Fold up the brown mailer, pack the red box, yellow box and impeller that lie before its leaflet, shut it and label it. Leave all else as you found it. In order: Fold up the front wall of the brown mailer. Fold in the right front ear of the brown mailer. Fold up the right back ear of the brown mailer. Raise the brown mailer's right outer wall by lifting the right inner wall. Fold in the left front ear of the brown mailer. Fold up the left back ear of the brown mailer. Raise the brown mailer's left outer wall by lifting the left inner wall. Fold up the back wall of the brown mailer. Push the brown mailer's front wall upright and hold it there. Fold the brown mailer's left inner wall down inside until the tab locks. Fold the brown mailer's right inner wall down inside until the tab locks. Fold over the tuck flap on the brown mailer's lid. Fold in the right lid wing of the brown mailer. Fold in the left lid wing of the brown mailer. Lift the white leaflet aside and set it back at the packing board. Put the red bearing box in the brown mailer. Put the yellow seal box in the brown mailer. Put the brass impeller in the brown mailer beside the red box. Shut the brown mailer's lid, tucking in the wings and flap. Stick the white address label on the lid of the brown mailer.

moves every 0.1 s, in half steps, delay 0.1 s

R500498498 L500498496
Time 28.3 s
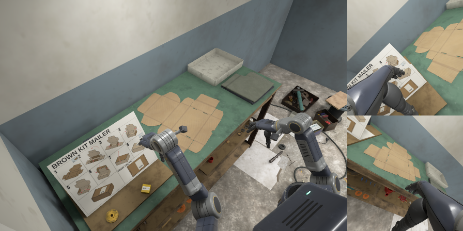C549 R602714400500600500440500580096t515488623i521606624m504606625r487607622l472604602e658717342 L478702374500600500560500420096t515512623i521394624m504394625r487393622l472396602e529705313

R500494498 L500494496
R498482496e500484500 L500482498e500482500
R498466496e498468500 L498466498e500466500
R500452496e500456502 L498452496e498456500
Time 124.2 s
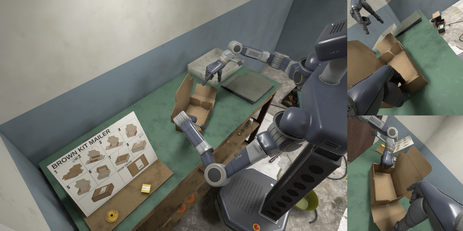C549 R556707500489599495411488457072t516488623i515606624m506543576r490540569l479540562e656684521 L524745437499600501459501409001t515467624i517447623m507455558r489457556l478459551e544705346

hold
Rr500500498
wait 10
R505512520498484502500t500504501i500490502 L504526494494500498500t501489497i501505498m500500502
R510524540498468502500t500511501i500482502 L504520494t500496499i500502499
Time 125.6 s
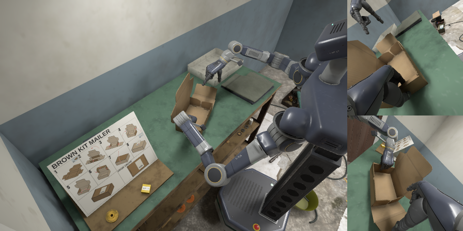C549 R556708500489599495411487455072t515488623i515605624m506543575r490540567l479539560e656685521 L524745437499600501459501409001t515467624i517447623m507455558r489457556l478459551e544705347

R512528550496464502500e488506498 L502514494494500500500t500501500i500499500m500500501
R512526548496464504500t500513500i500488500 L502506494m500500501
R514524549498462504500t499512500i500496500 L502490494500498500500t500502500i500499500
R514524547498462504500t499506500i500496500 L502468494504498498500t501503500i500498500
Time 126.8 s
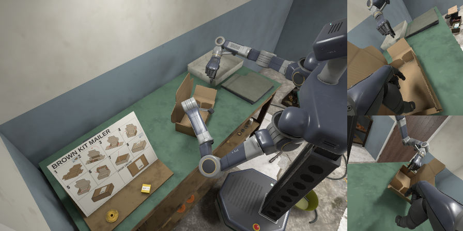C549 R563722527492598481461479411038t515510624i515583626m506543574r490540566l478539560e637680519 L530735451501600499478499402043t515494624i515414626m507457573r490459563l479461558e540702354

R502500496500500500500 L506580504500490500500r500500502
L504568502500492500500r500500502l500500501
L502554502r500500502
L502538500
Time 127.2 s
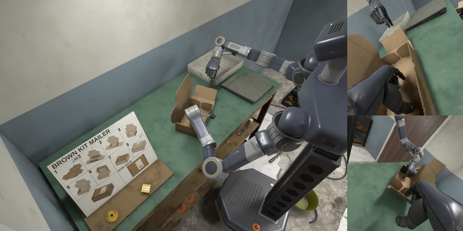C549 R563722527492598481461479411038t515510624i515583626m506544574r490540566l478539560e636680519 L532751453501600499485500401044t515494624i515413626m507456574r490460565l478461559e545708354

L502528494
L500528494i500497500
hold
Li500497500
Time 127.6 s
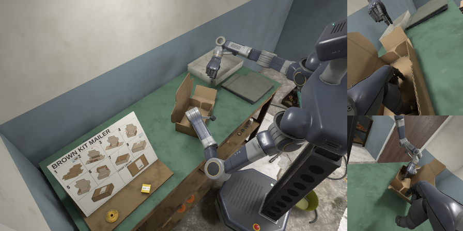C549 R563722526491598481460479411038t515510624i515583626m506544574r490540566l478539560e636680519 L532751453501600501485501401044t514494624i515415625m507456574r490459566l478461559e546709354

Lt501499501i500496500
hold
R500498500 Li500495500
hold
R498498500
Li500494500
Li499494500
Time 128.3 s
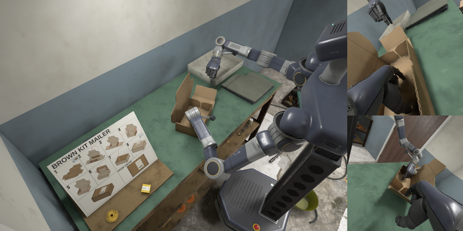C549 R563722527492598481461479411038t515510624i515583626m506544574r490540566l478539560e636680519 L532751453501600500485500401043t515494624i516414625m507456574r490459566l478461559e545708354

hold
R500520500496500502500
R502554504486500505500 Li499493500
R498566498480500507500
R491550484484500507500
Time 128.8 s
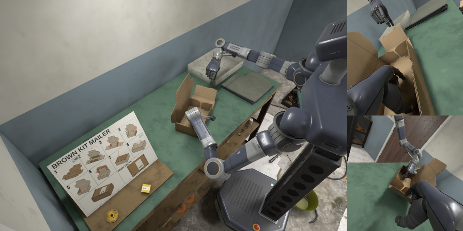C549 R564729527489596474461472412038t515510624i515583626m506544574r490540566l478539560e632683516 L532751453501600500485501401043t515493624i515414626m507456574r490459566l478461559e545708354

R483524465488500506500
R478496451492500504500e518522497 Li499492499
R474482443494500504500e526522499
R474478439494500504500e520522499 Lt501501500
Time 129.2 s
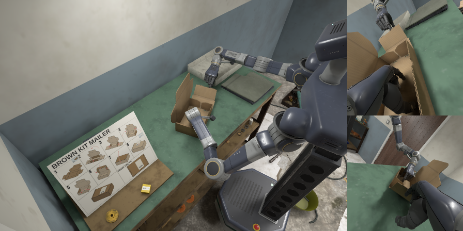C549 R560732518485593466463463415038t515510624i515583626m506544574r490540566l478539560e634688515 L532751453501600500485501401044t515493624i515413626m507456574r490459566l478461559e545708354

R472478439494500502500e510520494
R472478439494500502500e506518492 Lt500495501i500504501
R472482439494500504500e502518492 L502528494500500500500t500490500i501511501m500500498r500500497l501499498
R472488439492500504500e500518490 Lt500487500i501514501m500500497
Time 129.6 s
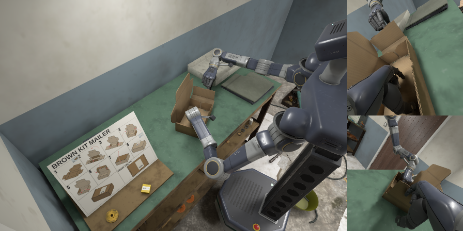C549 R554727505483591462464458417038t515510624i515583626m506544574r490540566l478539560e636693514 L532751453501600500485500401046t515494624i515410625m507456574r490459566l478461559e545708354

R472498439490500504500e495520486 Lt500485499i501516500m500500497r500500497l501500497
R472512439490500504500e493524482 Lt501484500i501517500m500500497r500500497l500500498
R474526445t500503500i500498500 Lm500500497l500500498
R480536453502500500500t500508500i500493500m500500498r500501499l501500498 Lt501485500i501514500m500500497r500500497l500500498
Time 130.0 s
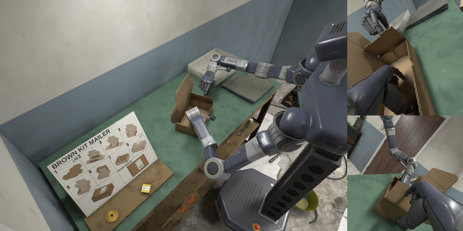C549 R548728491481588456465452420038t515510624i515582626m506544574r490540566l478539560e634697510 L532751454500600501485501401045t515494624i514413625m507456570r490460562l479460556e545709354

R483538463512502494500t500511499i500490499m500500497r500500497l501500497 Lt501489500i501509500m500500497r500500497l501499498
R487536471524502489500t501513499i501489499m500500497r500500497 Lt501491500i501506500m500500497l501499498
R491530482531500487500t500498500i500503500m500500501r500500501l500500501 Lt501494500i501503500m500500497r500499498l500499498
R494524490533500487500r500500502 Lt501495500i501502500m500500499
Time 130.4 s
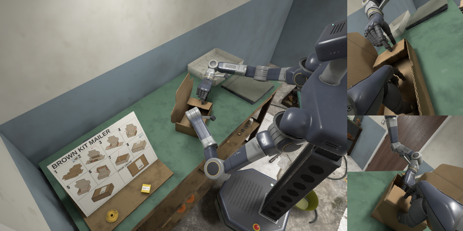C549 R545736485485593467462464415023t515519624i516572625m506544572r490540563l479539557e632698509 L532751453500600501485501401043t514494624i515416625m507456566r490459559l479459554e545709354

R496522492531500487500t500501500i500499500 Lt501496500i501501500m500500501r500499501l500500501
R496518496529500487500t500508499i500490499m500500499r500500499l500500499e488474510 Lt500496500i500500501m500500503r500500502l500501502
R498514500522500489500m500500497r500500497l500500497 Lt500497501i500500501m500500504r500500503l500501503
R500510504516500493500 Lt500498501i500499501m500500504r500500503
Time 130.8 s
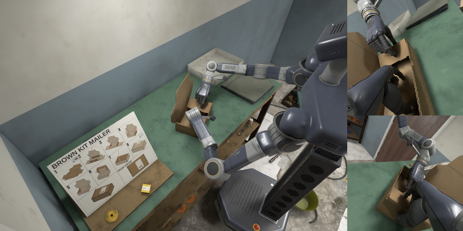C549 R545740484495599489460487409025t515519624i515573625m506543573r490540565l478539559e630693511 L532751453500600501485501401043t515494624i515415625m507456567r490459560l478460554e545709354

R502510506506500498500t500506499m500500497r500500497l501501498 Li500499500r500500503l501500502
R502508506496500502500t501506499i501495499m500500497r500501498l501501498 Lm500500502l501500502
R504506508488500506500i501495500r500501498 Lm500500502
R504504508482500507500t500506500i500494499m500500498r500501498l500500498 Lr500501501
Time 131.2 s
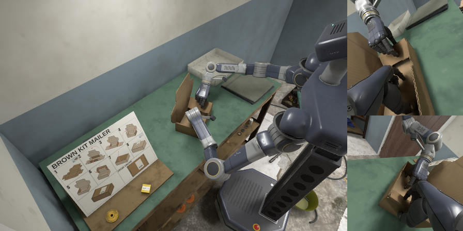C549 R545741485495599491460490409020t515522623i515570625m506544569r490540561l479540555e631694511 L532751453500600501485501401043t515494624i515415625m507456571r490459563l479460557e545709354

R504504508478500509500t500507500i500493499m500501498r500501498l500500498
R502504508476500511500i501491498m500500497r500501498 Ll500501501
R502506506474500511500t500507499i501490498m500501498r500501498l500501498 Li500498500m500500501r500500501
R502506506469500513500t500508499i501490498m500501498
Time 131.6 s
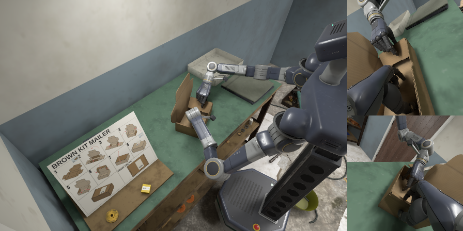C549 R546741486488596474461472412016t515525624i515568625m506544566r490542559l479540553e632699509 L532751453500600500485500401043t515494624i515415625m507456572r490460564l479461558e545709354

R502506506469500513500t500508499i501489498m500501498r499501498 Lt500499500
R500506504469500513500t501508498l500501499
R500510500476500511500t501508498i502490498m500500499
R500516498486500505500i501492498m500500499r500501499
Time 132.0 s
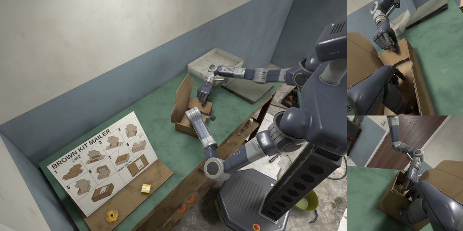C549 R546742487479587454464450421010t515529623i515563624m506545564r490542557l478542552e632703505 L532751454500600500485500401043t515494624i515415625m507456573r490460565l479461558e545709354

R498518496494498502500e490498496
R498524496e490496496
R498532496l500500499
R498538496498500498500
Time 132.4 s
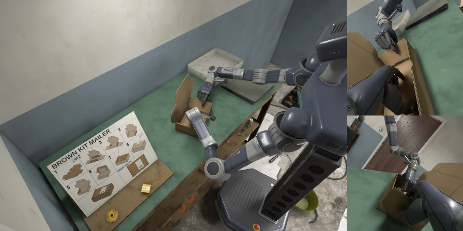C549 R546742488477584451467446423009t516531622i516563624m506546563r490543556l478542551e630702505 L532751453500600500485500401043t514494624i515415625m507456573r490460565l479461558e545708354

R498540496
hold
hold
R498534494510500490500t500508499i502489497m500498501l501500501
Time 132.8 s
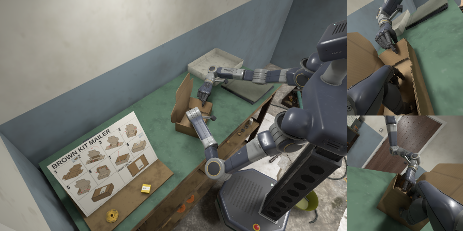C549 R546742488476584451467445423009t516531622i515563625m506547563r490543556l478542551e630702505 L532751453500600500485500401043t514493624i514414625m507456573r490460565l479461558e545708354

R498530494521500485500i502488496m500497502r500499501l501499502
R498526494525500483500t500510498i502486496m500497503r500499502
R498520494527500485500t501511497i502485495m500497504r500499502l501499502
R498516494527500485500t501512497i502484495m500498505r500499502
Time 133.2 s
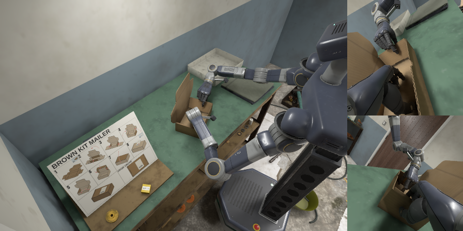C549 R546742488482592464464460416006t516533623i516562624m506545562r490542558l478541552e632700508 L532751453500600500485500401043t514494624i514415625m507456573r490460565l479461558e545709354

R498512494527500485500t501513496i503483494
R498508494527500485500t501514495i503482494e495476514
R498506496525500487500t501516495i503482494e493472514
R500506500516500491500t502518493i503482493r500500499
